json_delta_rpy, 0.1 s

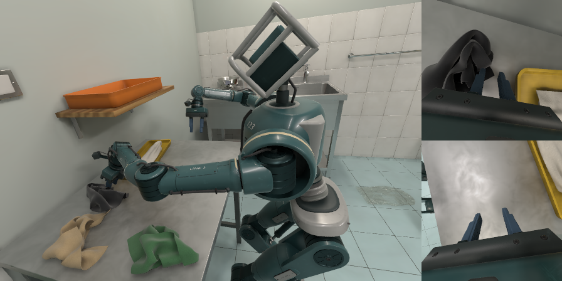R 448 -275 936, 1 43 -90, 100 0 1, 46. L 715 113 844, 55 0 -84, 0 -100 0, 28. Base. Camera 64 645 1330, 29 -86 -42, -96 -27 -10

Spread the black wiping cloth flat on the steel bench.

{"left": {"position": {"x": -0.4, "y": 0.4, "z": -0.7}}}
